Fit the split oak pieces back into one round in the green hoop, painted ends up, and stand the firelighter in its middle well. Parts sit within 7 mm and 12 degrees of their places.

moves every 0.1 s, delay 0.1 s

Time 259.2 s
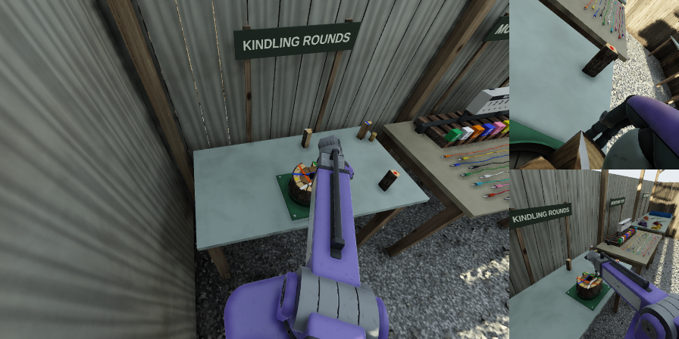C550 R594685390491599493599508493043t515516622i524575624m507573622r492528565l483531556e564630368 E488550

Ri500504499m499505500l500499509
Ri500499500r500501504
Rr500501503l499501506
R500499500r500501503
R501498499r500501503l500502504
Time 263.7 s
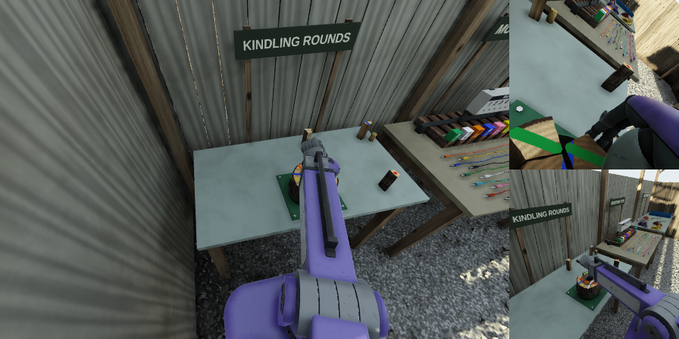C550 R583686399500600500600500509039t515518622i524573623m506571623r491531578l481532570e552632367 E488550

Rt504535486i498483496m500487494r500499496
Rt504532487r500499496l502500496
Rt505535486i498477495m499482494r500499496l502500496
Rt505534487r500499496l501500496
Rr500499496l501499496
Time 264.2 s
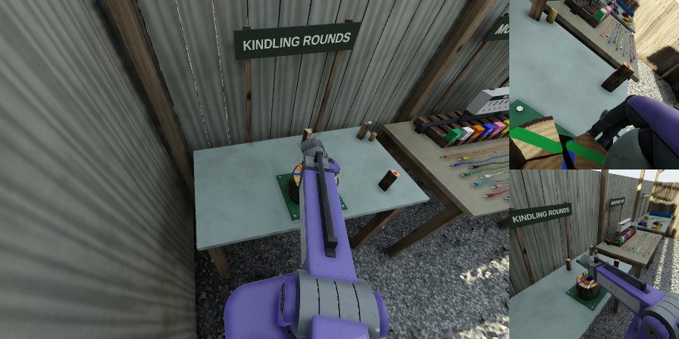C550 R583686398500600500600500509035t515522621i524573623m506571622r492530573l483531564e552632367 E488550

Rt505535486i497478495m499483494r500499496l500499496
Rr500499496
Rr500499496l500500498
Rr500500496l501501498
R501499500
R501498500
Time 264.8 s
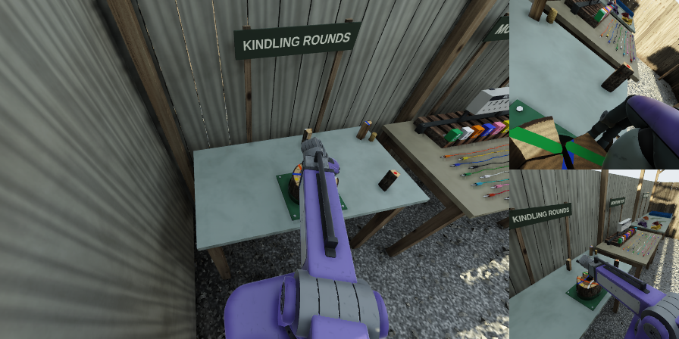C550 R583686398500600500600500509035t515522622i523573623m506570622r492528566l483531557e552632367 E488550

R499497499m500484494r500500497
R496497497500499500500
R495499496
R496501497
hold
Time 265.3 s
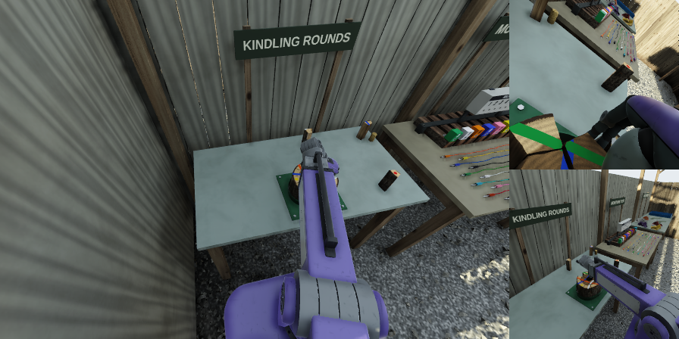C550 R581686398500600500599500510035t515522622i524573623m506570622r492528565l484531556e551632367 E488550

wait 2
Rt502519494i499489498m500492497r500500499
Rt499500500i500501500m500500499r500500501l500500501
Rt500499500m500501500r499500500l499500500
Rr500500499l500500499
Rt501500500i500501500m500501500r500500499l501500500
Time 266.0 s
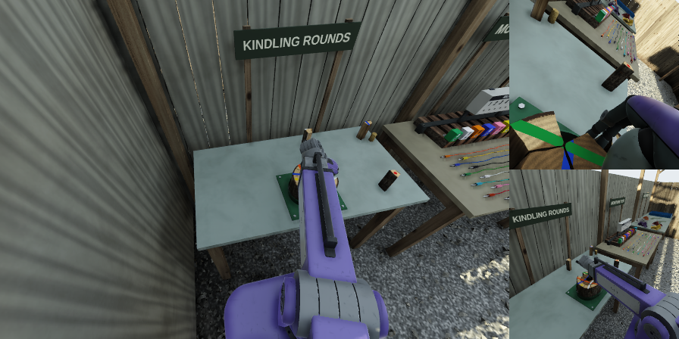C550 R581686398500600500599500510039t515519622i524575623m506572622r492528566l483531556e550632366 E488550

Rl501500500
Rt500496500i500505500m500505500r500500501l500500501
Rt500493500i500507500m500508501r500501506l500500506
Rt500494500l500499507
Rt500498500i500502500l499501507
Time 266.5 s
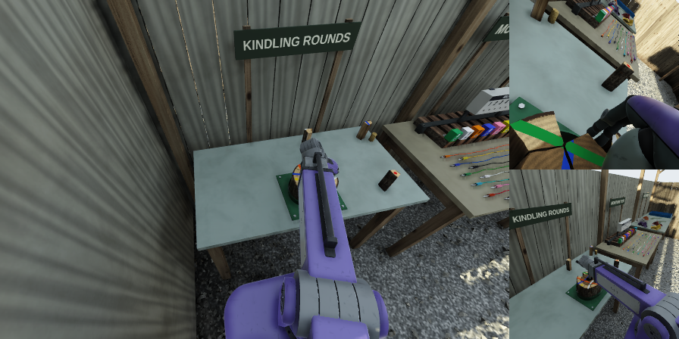C550 R581686398500600500599500510050t515514622i524581623m506578623r492529569l483531559e550632366 E488550

Rm500502500r499501503l499500504
R501496500t500498500i500502500m500504500r499501503l500500503
R501492499r499501503l500501502
R500484499r500501503l500501503
R500477499r500501503
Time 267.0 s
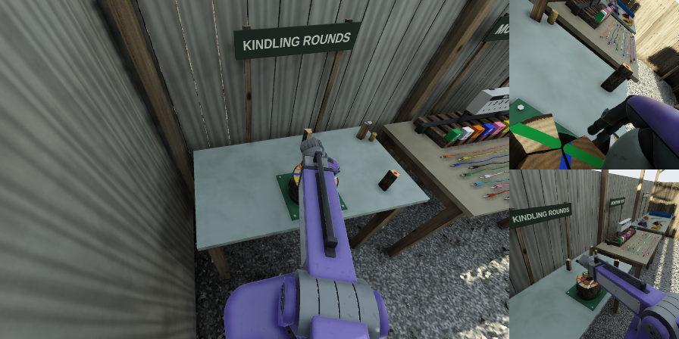C550 R581684398500600500599500510057t515511622i524583623m507584623r491530574l482531565e550631366 E488550

R500474500r500501503l500501502
R500478500l500501502
R500487500l500501503
R500494499
hold
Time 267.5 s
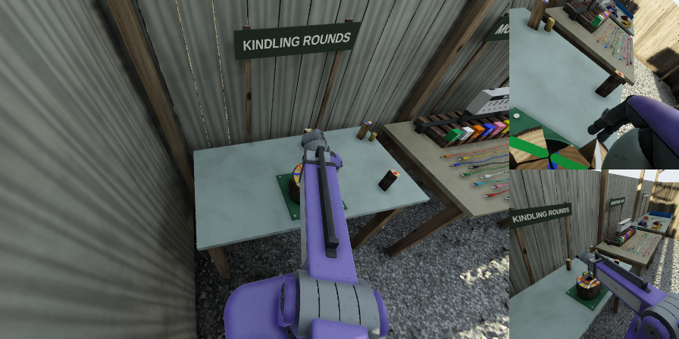C550 R581675398500600500599500510058t515511622i524584623m507584623r491531578l482532569e550624366 E488550

Rl500500501
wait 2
B501495500
B503485500
B506474500
B508463500
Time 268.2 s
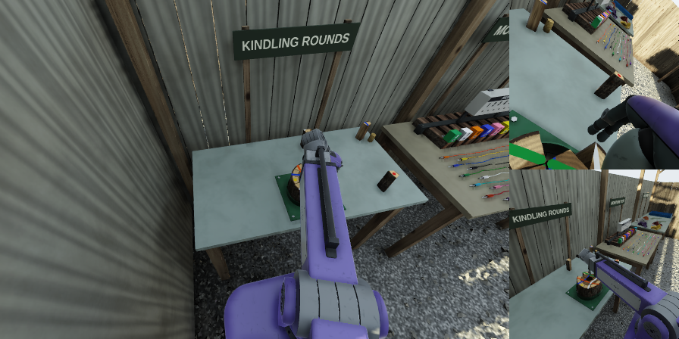C550 R582679398500600500599500511058t515511622i524584623m507584623r491532578l482532570e551627366 E488550

B510454500
B512446500
B514440500
B515434499
B515431499
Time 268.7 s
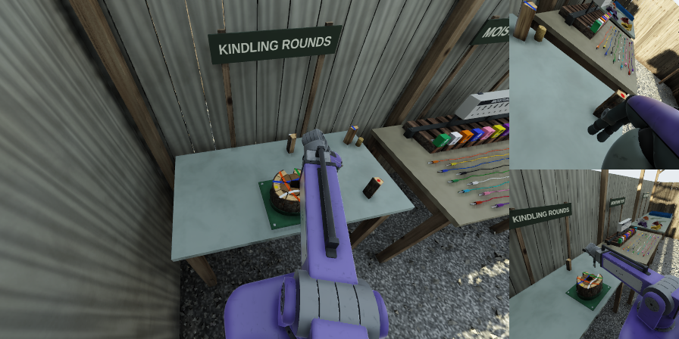C550 R583675399500600500600500510058t515511622i524584623m507584623r491532578l482532570e549623366 E488550

B515431500
B515431500
R500499500 B515433500
B514438500
B513443500
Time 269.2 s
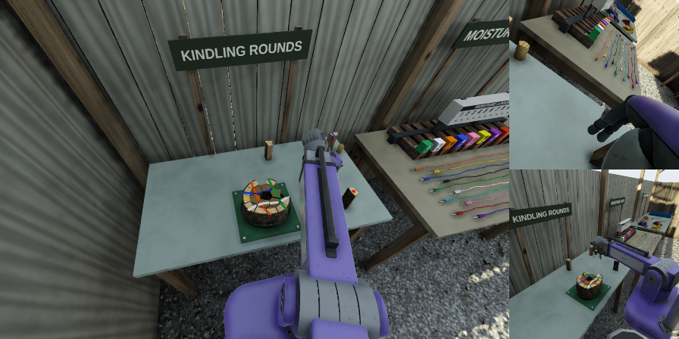C550 R585677397500600500600500510058t515511622i524584623m507584623r491532578l482532570e551626364 E488550

B510451499
B508460499
B507470500
B505480500
B502490500
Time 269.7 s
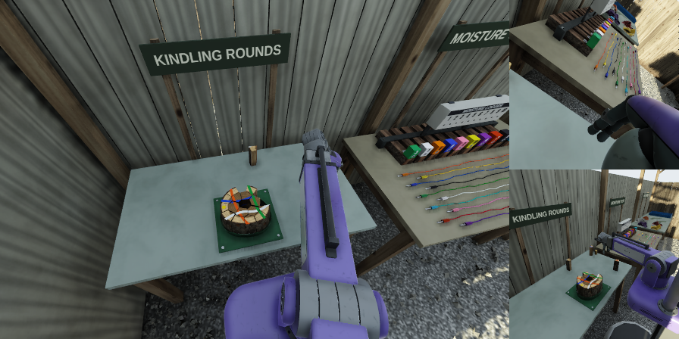C550 R585676399500600500599500510058t515511622i524584623m507584623r491532578l482532570e553624367 E488550

hold
hold
hold
hold
R494500503
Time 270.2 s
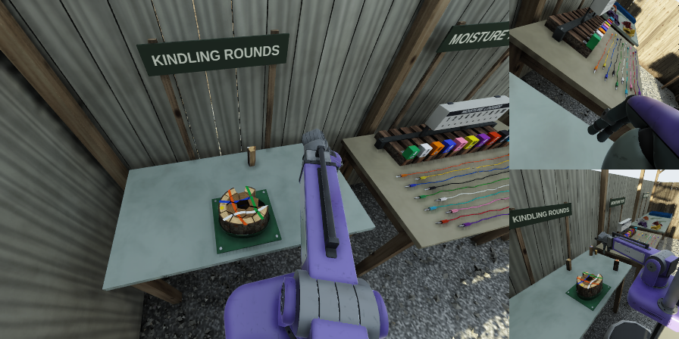C551 R583677397500600500599500511058t515511622i524584623m507584623r491532578l482532570e553626365 E488550

R486500507
R471500515500501500500
R460500522500502500500
R451500527500502500500
R447500529500502500500
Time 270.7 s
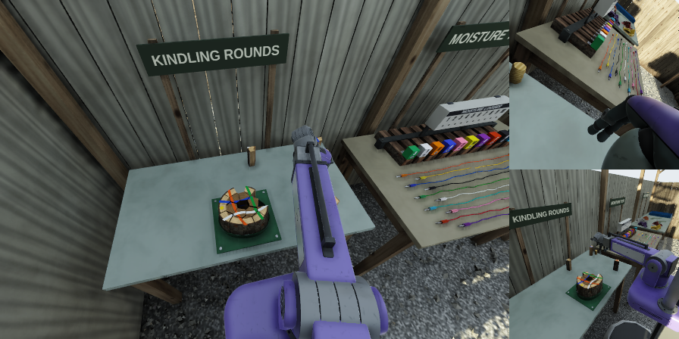C551 R572678403500600500600500509058t515511622i524584623m507584623r491532578l482532570e545626370 E488550

R446500529500502501500
R446500529500502501500
R447500529500502501500
R446500529
R447500529500502501500
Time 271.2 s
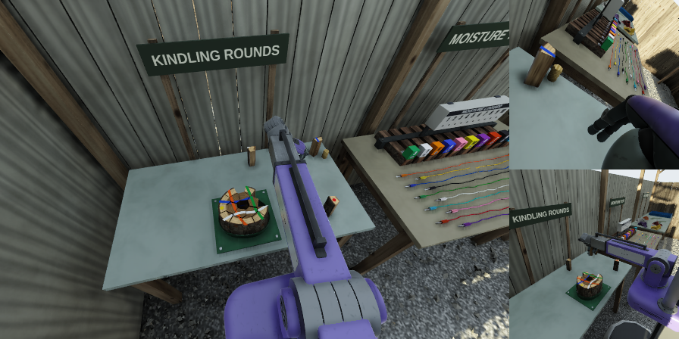C551 R547678417500600500600500506058t515511622i524584623m507584623r491532578l482532570e524627385 E488550

R447500528
R447500529500502501500
R446500529500502500500
R447500529501502500500
R446500529501502501500
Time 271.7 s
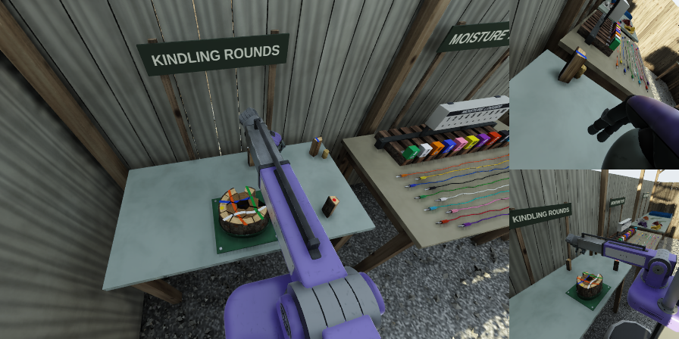C551 R521678430501600500600499503058t515511622i524584623m507584623r491532578l482532570e503627400 E488550

R449500527500502501500
R453500525
R464500519500501500500
R477500512
R490499505
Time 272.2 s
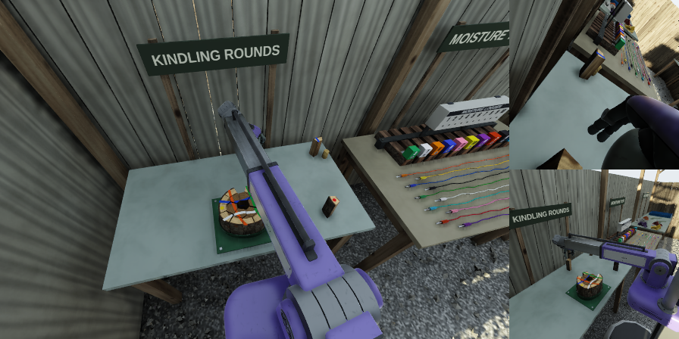C551 R500679442501600500600499500058t515511622i524584623m507584623r491532578l482532570e482628414 E488550

hold
hold
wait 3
R502498499
hold
hold
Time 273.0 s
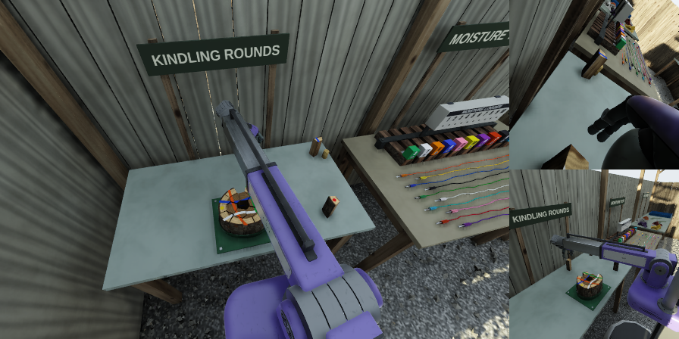C551 R498679443500600500600500500058t515511622i524584623m507584623r491532578l482532570e479628415 E488550

R502499499
hold
hold
R501504499500501501500
R500511499t500501500m500498500
R500519499t500503500i500497500m500497500
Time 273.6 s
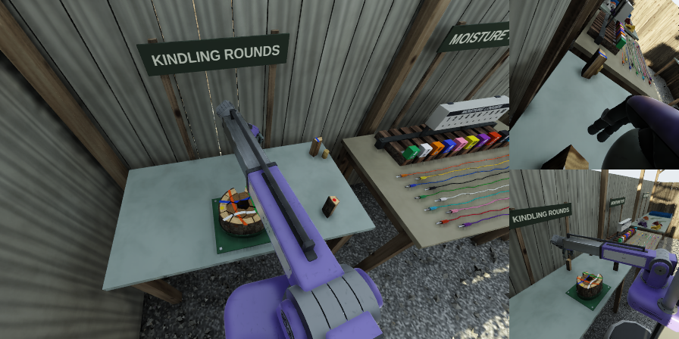C551 R498680443500600500600500499058t515511622i524584623m507584623r491532578l482532570e480628416 E488550

R501523499t500505500i500495500m500495500
R501521499t500508500i500492500m500493500
R501515499t500510500i500491500m500491500
R501507499i500491500m500490500
R501503499t500494500i500497500m500494500
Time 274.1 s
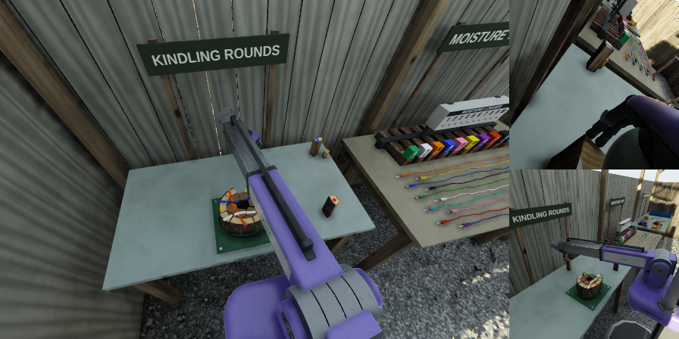C551 R498689443500600500600500499040t515519622i524575623m506574623r491532578l482532570e480636416 E488550

Rt500501499i499494499m500497499
Rt502518495i499488498m499492497r500499496l501499498
Rt503534489i498484497m499487495l501499496
Rt504536487i498482496m499485494r500499496l502499496
Rt504536486i498478495m500482493r500499496l502500496
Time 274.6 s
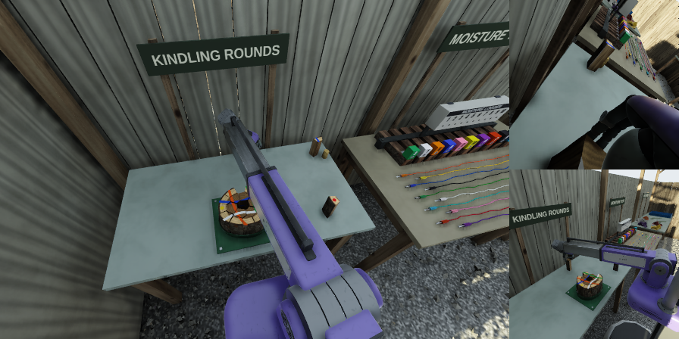C551 R498690443500600500600500499037t515519621i524572623m506570623r491531575l482531567e480637416 E488550

Rt504536486i498477494m500481493r500499496l502500496
Rr500499496l501499496
Rt504537486r500499496l501499496
Ri497478495r500499496l500499496
Rr500499496
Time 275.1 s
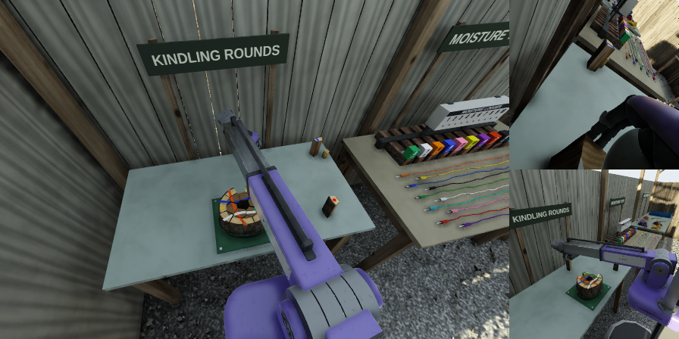C551 R498690443500600500600500499036t515519622i524571623m507570623r492529570l484530560e480637416 E488550

Rt504537485r500499496l500500498
R501496499500499500500r500500496l500501499
R501491499500497500500
R501480499500494500500
R501467499501490500500r500500497l501500500
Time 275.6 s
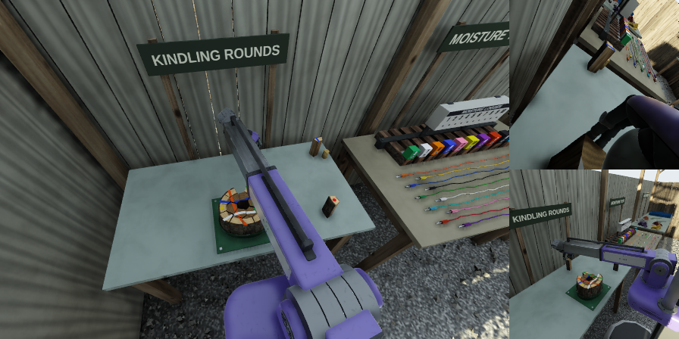C551 R498688443500600500600500501036t515519622i524571623m507570623r492529566l483531557e480636415 E488550

R501453499501486500500
R501444499500482500500
R501440498500481500500
R501440498500480500500
R498448495501479500500
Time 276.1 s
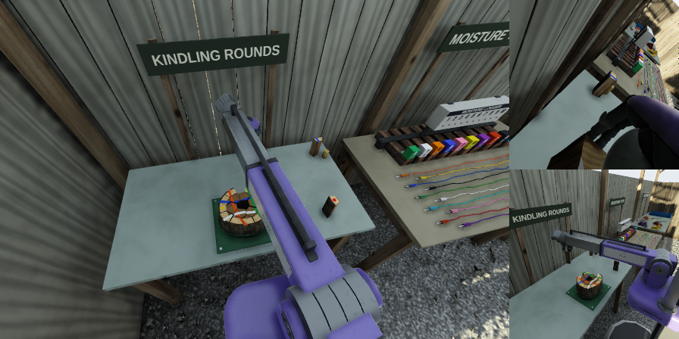C551 R498665443500600500596500526036t515519622i524571623m507570623r492528565l483531556e481618409 E488550

R493463492500478500500
R487479487500478500500
R483489484500478500500
R482496482501478500500
R481498482501478500500
